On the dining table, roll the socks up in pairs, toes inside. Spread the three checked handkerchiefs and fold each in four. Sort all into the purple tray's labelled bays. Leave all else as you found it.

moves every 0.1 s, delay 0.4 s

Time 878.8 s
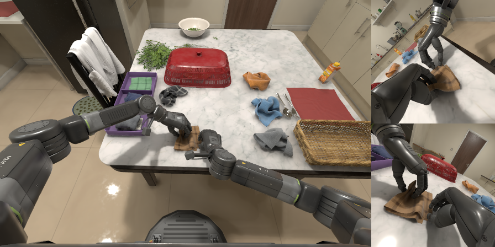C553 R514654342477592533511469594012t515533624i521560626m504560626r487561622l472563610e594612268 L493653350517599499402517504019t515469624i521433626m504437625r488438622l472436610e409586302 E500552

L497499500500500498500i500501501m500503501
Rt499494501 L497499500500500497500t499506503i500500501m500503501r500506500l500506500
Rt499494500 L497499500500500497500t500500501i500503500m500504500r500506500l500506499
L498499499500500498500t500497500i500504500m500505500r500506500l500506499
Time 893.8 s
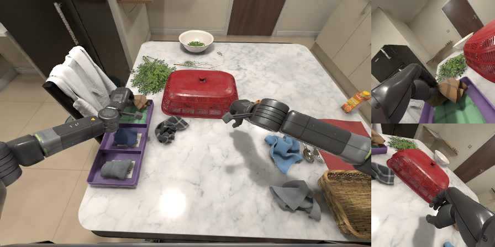C553 R545625349499599511490489599020t515529625i521564626m504565626r487565622l472567610e616581278 L433638391501580560499560420000t516462626i522448626m508448627r487452622l472451609e386585285 E500552

L500505484494500500500
L500503484494500500500
L500504484493500500500
L500504485493500500500
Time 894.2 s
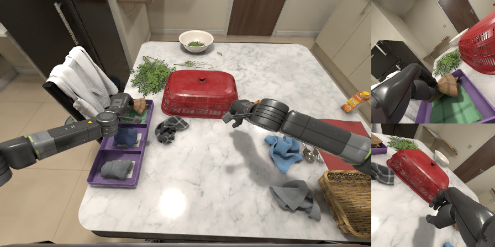C553 R545625349499599511490489599020t515529625i521564626m504565626r487565622l472567610e616581278 L433641385501584554499554416000t516462626i522448626m508448627r487452622l472451609e384583284 E500552

L501504486493500500500
L500503487493500500500
L500503488493500500500
L500502489493500500500
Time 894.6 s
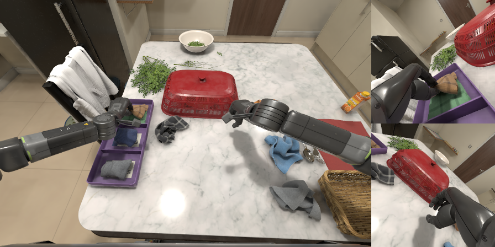C553 R545625349499599511490489599020t515529625i521564626m504565626r487565622l472567610e616581278 L433644377501589545499545411000t516462626i522448626m508448627r487452622l472451609e381580282 E500552

L501501492495500500500
hold
L500499499
hold
